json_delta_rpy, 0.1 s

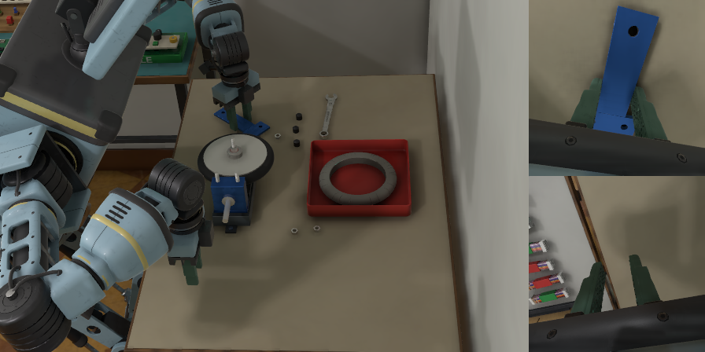R 359 -339 167, 0 0 -100, 1 100 0, 30. L 357 288 12, 0 0 -100, 65 76 0, 35. Base. Camera 679 -1379 1322, -12 74 -66, 99 9 -9

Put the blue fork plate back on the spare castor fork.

{"left": {"position": {"x": -0.1, "y": 0.0, "z": 14.8}, "rotation": {"roll": 0.1, "pitch": 0.1, "yaw": -1.0}, "grip": 0.00}}
